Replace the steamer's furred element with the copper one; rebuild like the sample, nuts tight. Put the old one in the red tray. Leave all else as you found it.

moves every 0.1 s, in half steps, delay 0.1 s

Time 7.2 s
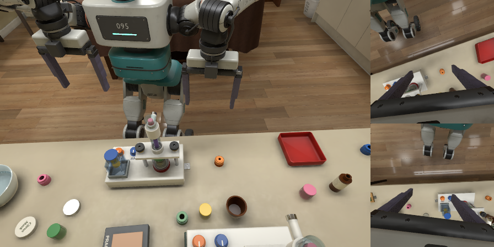C549 R417601376500600500599500484128e357546420 L514614367500600500599500484128e556546429

hold
R500496500 L500496500
R500486500e500486500 L500486500e500486500
R500472500e500470500 L500472500e500470500
R500460500e500460500 L500460500e500460500
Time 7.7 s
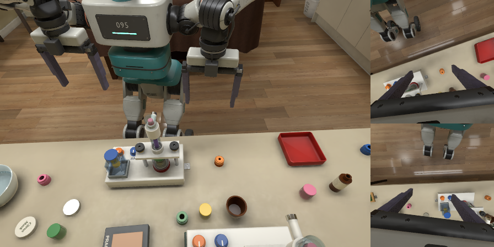C549 R417598376500600500599500484128e357545420 L514612367500600500599500484128e556545429

R500452500e502458500 L500452500e498456500
R500448500e502456500 L500448500e498456500
R500454500e502456500 L500454500e500458500
R500460500e500458500 L500460500e500458500
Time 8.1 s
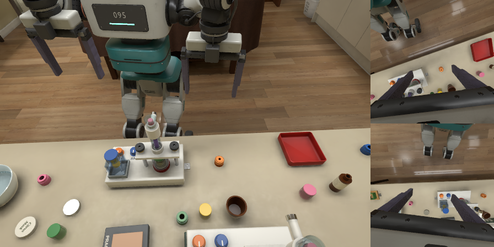C549 R417588376500600500599500484128e357535420 L514601367500600500599500484128e556536429

R500462500e500460500 L500462500e500460500
R500462500e500460500 L500462500e500460500
R500458500e500460500 L500458500e500460500
R500460500e500460500 L500460500e500460500
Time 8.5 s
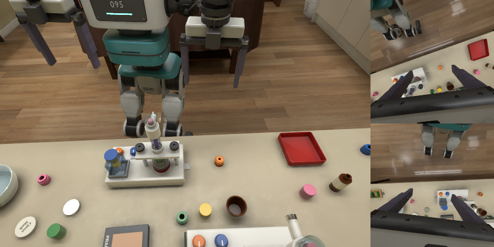C549 R417579376500600500599500484128e357526420 L514592367500600500599500484128e556527429

R500462500e500460500 L500462500e500460500
R500462500e500460500 L500462500e500460500
R500462500e500460500 L500460500e500460500
R500466500e498462498 L500466500e502462500
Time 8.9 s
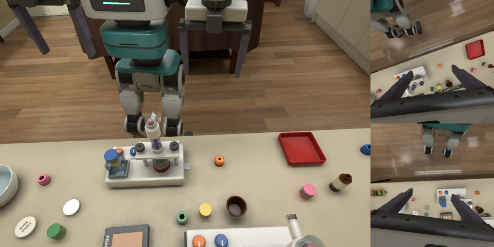C549 R417570376500600500599500484128e357517420 L514583367500600500599500484128e556518429

R500476500e496468498 L500476500e502468498
R500490500 Le502484498
R500498500
L500500500
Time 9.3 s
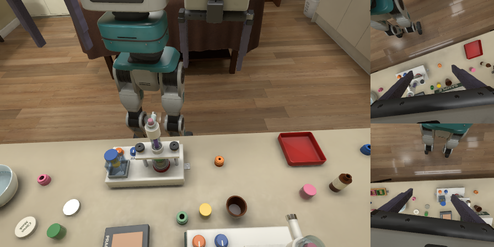C549 R417566376500600500599500484128e357511420 L514579367500600500599500484128e556511429

hold
hold
hold
B505500508
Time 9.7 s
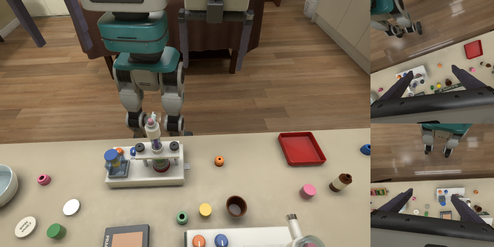C549 R417566376500600500599500484128e357511420 L514579367500600500599500484128e556512429

B514500522
L502500498 B525501538
R502502494 B534502551
R504502496 B541502561
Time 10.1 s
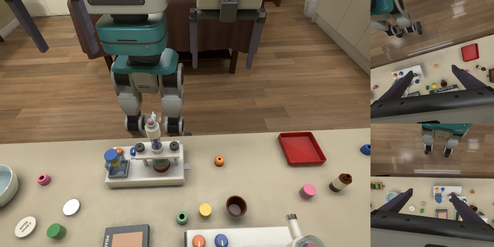C549 R425566367500600500600500492128e360511409 L523579366500600500600500492128e559512431

L502502500 B544502567
B545503568
B542503564
B537502556
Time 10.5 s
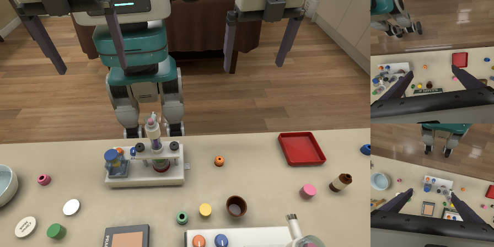C549 R448566346500600500599500512128e376511376 L544579365500600500599500513128e566512437

B529501545
B519501530
L498498502 B508501514
R496498502 L498498500
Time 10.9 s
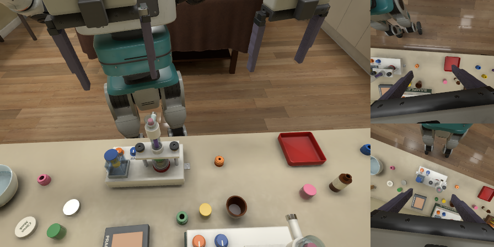C549 R463566337500600500597500524128e391511354 L556579367500600500597500524128e570512441

hold
hold
hold
R502500500
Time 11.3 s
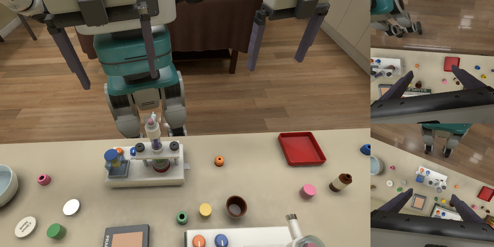C549 R463566337500600500597500524128e391511354 L556579367500600500597500524128e570512441

hold
hold
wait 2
L502500502
L506498504500498500500
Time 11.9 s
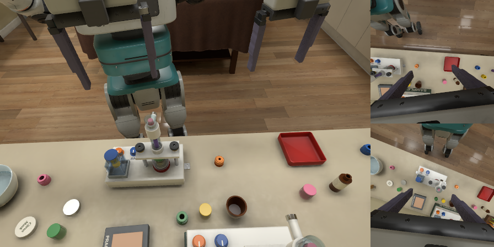C549 R463566337500600500597500524128e391511354 L556579367500600500597500524128e570512441

L510496506
L516494510498496500500e502500516
L520494513498494500500e501500522
L522492517498494500500e501502524
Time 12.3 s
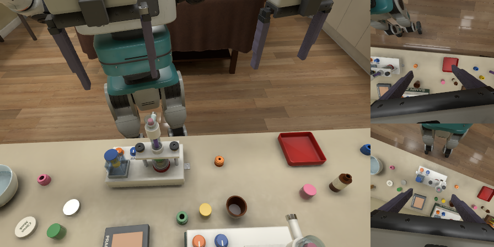C549 R463566337500600500597500524128e391511354 L559578369500600499596500527128e570512443

L525492519498494500500e503504528
L527492523498492500500e503504530
L529492527498492500500e505508534
L529492529496492500500e505512536
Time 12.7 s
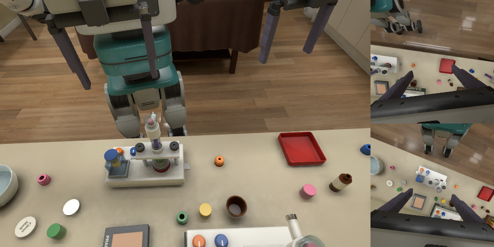C549 R463566337500600500597500524128e391511354 L564576374500600497595501532128e571513449

L529496531496490502500e505514538
L527498533498490504500e505516538
L525500533498492504500e505520538
L523502533496492504500e505524538
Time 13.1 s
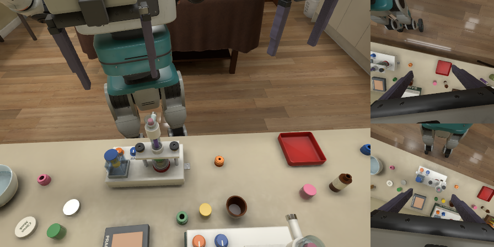C549 R463566337500600500597500524128e391511354 L571576380498600494592505538128e573516458

L521506531496492506500e505528536
L517510531498494508500e507532532
L511514528498496510500e507536530
L505516524496498510500
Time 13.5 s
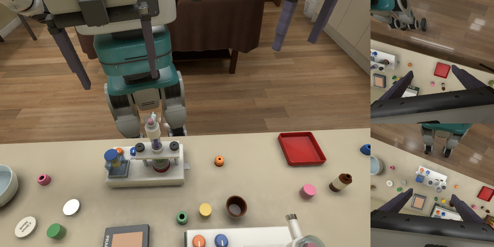C549 R463566337500600500597500524128e391511354 L575577387492599490590511543128e574523466

L501518520496500510500
L496520514498502510500e510542514
L490522510498504510500e512548506
L486522504498506510500e512550500
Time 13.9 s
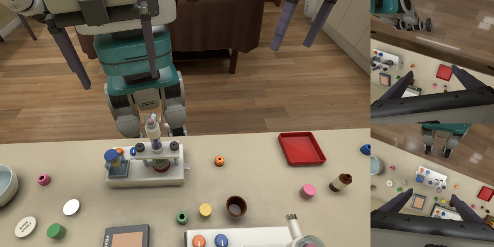C549 R463566337500600500597500524128e391511354 L574581391484598487589520542128e576533472

L482520499498510508500e510544496
L478518493498512508500e512546488
L474518489498512508500e513544480
L472516483498514508500e511536478
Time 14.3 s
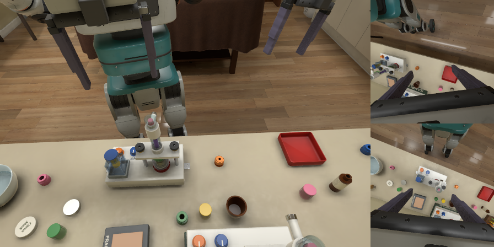C549 R463566337500600500597500524128e391511354 L570586390477596486590527534128e578543471

L471514481498516506500e511530474
L469510479498516504500e511524470
L469506479498516502500
L471504479500518500500
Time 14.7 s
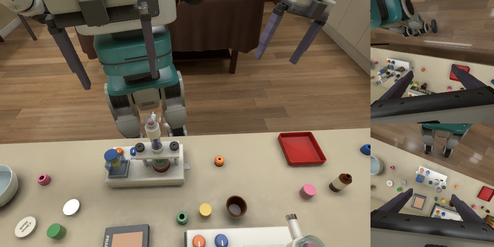C549 R463566337500600500597500524128e391511354 L563588386471595488592531523128e580550465

Re500500500 L471500479500520498500e507510460
L473496477500518496500e505500462
Re500498500 L473492477500520494500e505492460
L477490481500518492500e501490464
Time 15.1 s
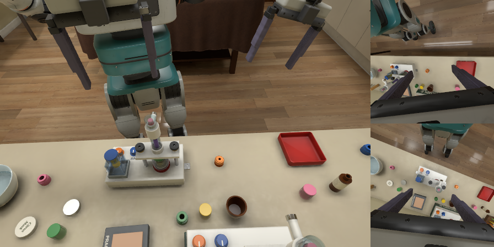C549 R463566337500600500597500524128e391511354 L557588381472596492595529510128e582552457

L482488483500516492500e501486468
L486488486500516490500e499482472
L488488488500514488500e499482472
L492486490500512488500e497478474
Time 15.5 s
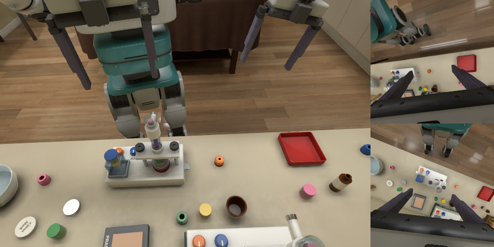C549 R463566337500600500597500524128e391510354 L554586378478598496598522498128e582549450

L494484492502512488500e499476480
L496484494500510488500e497476480
L498486494500508488500e496476484
L502486496502506488500e496478486
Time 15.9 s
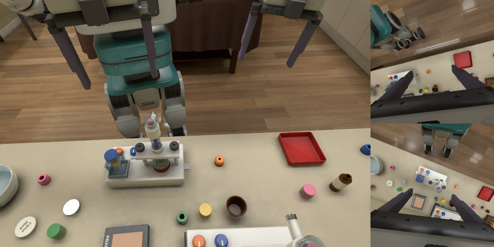C549 R463566337500600500597500524128e391511354 L552583376487599498599512490128e582544445

L502486498502506490500e496478490
L502488498500506492500e496482494
L502488498500504492500e496482494
L504490498500502492500e496484494
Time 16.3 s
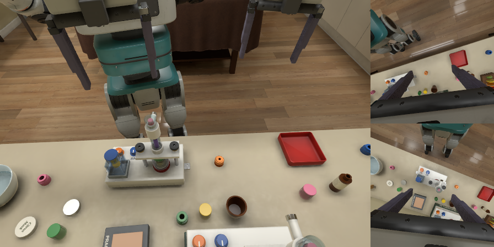C549 R463566337500600500597500524128e391511354 L553580376495600499599505486128e581539442

L504490500500502494500e496486496
L502494500500502496500e498492498
L502496500500502496500e498492496
hold
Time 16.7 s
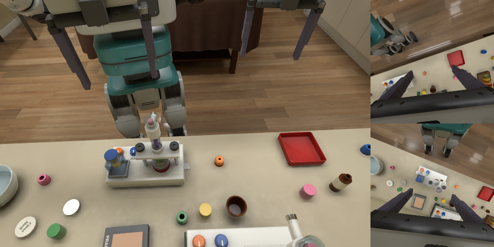C549 R463566337500600500597500524128e391511354 L554578375499600500599501484128e580537441

hold
R504512498
R510524498500504500500
R520546497500512500500
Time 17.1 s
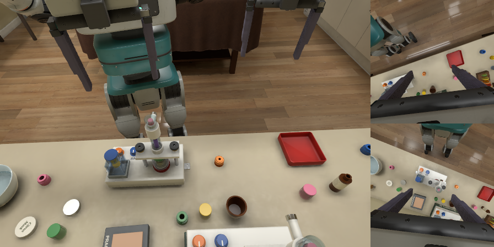C549 R464568337500600500597500524128e391511353 L554578376500600500599500484128e580536441

R528564495500518500500
R532572493500522500500
R530568493500524500500
R524556495500518500500
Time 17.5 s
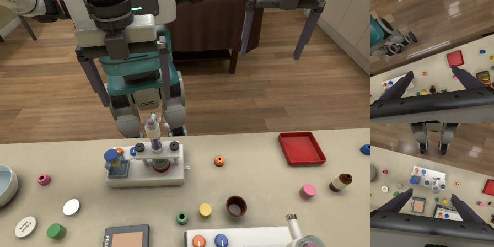C549 R470581336500600500600500510128e395516351 L554578375500600500599500484128e580536441

R518538499500510498500
R510524498
R504514498
R504506500
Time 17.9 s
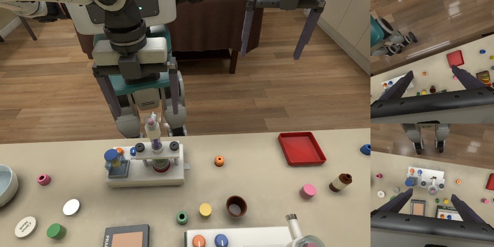C549 R473589335500600500600500503128e399520349 L554578375500600500599500484128e580536441

hold
hold
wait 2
R500512500500500502460
R500530500500500502460
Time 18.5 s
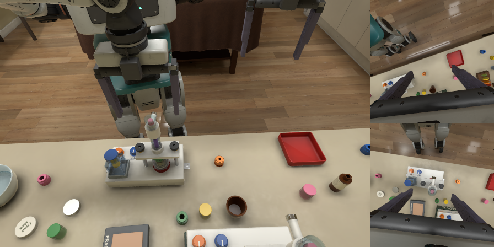C549 R473590335500600500600500503128e399520349 L554578375500600500599500484128e580536441

R500554500500500500460e500516494
R498570500498500500460
R500564500498500500464
R500550500
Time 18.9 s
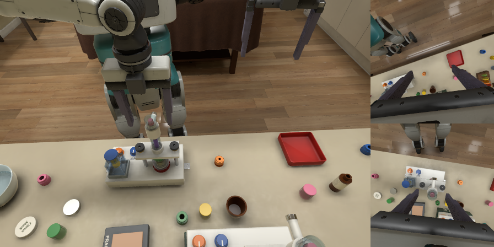C549 R473600335500600500600500503088e400524348 L554578375500600500599500484128e580536441

R500532500
R500518500
R500508500
hold
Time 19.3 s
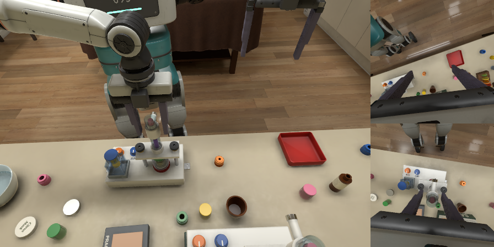C549 R473608335500600500600500503060e400527346 L554578375500600500599500484128e580536441

hold
hold
hold
R500498500500500500473
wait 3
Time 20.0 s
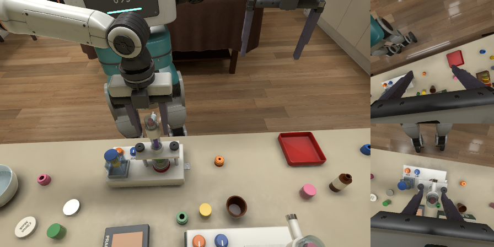C549 R473608335500600500600500503052e400528346 L554578375500600500599500484128e580536441

hold
hold
R500496500
R500490500502500500494
R500482500
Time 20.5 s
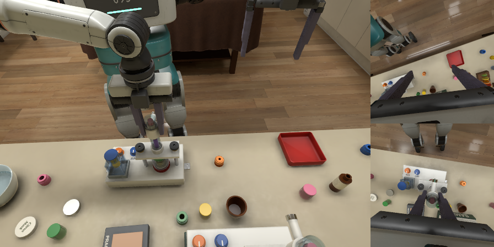C549 R473608335500600500600500503037e400527346 L554578375500600500599500484128e580536441

R500476500
R500464500
R500446500
R500434500
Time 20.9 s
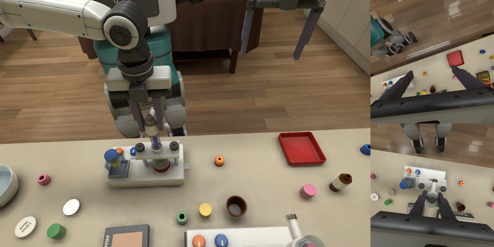C549 R473603335500600500600500503037e400525347 L554578375500600500599500484128e580536441

R500432500
R498448490500498500500e500476512
R495470472500494500500
R493496452500490500500
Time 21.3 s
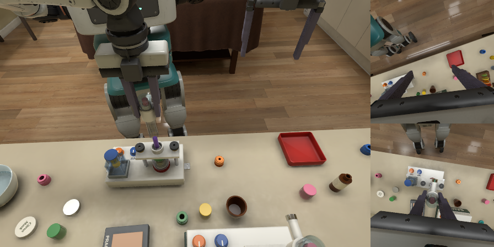C549 R473589334500600500600500503037e400520350 L554578376500600500599500484128e580536441

R490520434500486500500
R488542426500484500500
R488558428498482500500
R490572436498480500500
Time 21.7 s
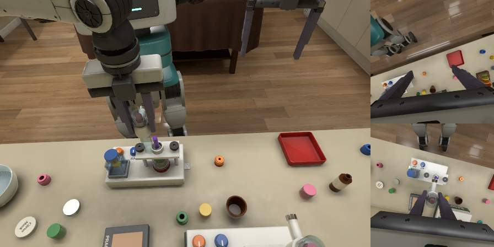C549 R471593321500600501599500513037e401525348 L554578375500600500599500484128e580536441

R492580444498480500500
R493588454498482500500
R495592464498484500500
R497596472498486500500
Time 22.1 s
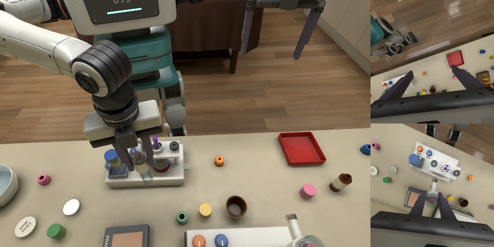C549 R469610309500600501596500528037e404537344 L554578375500600500599500484128e580536441

R499598480498488500500e512550496
R498594488500492498500e510544498
R498584494500496498500e510544498
R500568496
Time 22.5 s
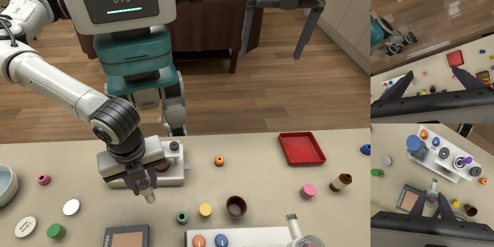C549 R468631304500600501593500536037e407548343 L554578375500600500599500484128e580536441

R500546498
R500528500
R500516500
R500510500
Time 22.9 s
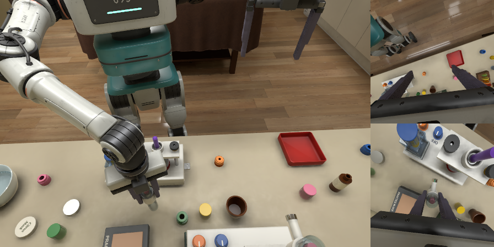C549 R468643304500600500593500537037e408555344 L554578375500600500599500484128e580536441

R500504500
hold
hold
R500502500500500500510
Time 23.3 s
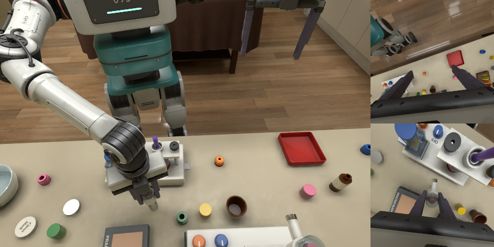C549 R468644304500600500593500537037e408556344 L554578376500600500599500484128e580536441

hold
hold
hold
hold
hold
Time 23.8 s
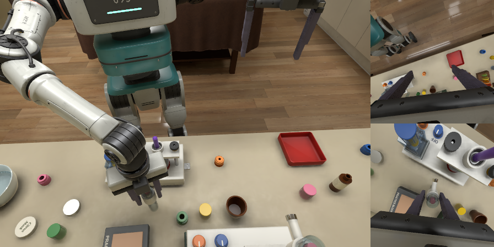C549 R468644304500600500593500537047e408556344 L554578375500600500599500484128e580536441

R500490500
R500476500
R500454500
R500428502
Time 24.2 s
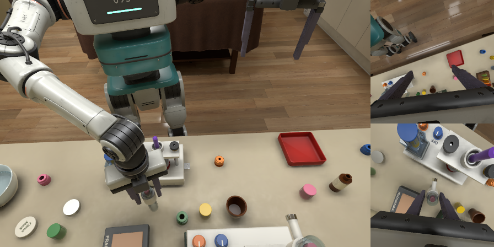C549 R468640304500600500593500537047e408554344 L554578375500600500599500484128e580536441

R500422502500504500500
R498436506500512500500
R496458510500534500500
R495472518502560500500
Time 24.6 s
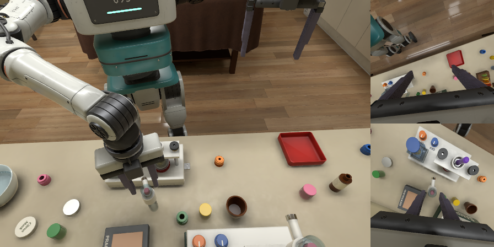C549 R468626305500600500596500530047e405546343 L554578375500600500599500484128e580536441

R495482524502582500500
R493488524500596500500e486470502
R493492524500602500500
R493492524500604500500
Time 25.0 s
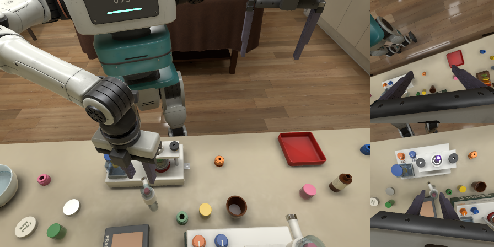C549 R467622309500600499594500467047e402540343 L554578375500600500599500484128e580536441

R495492524502606500500
R495494522502606500500
R493494522500604500500
R493496522500604500500e496472506
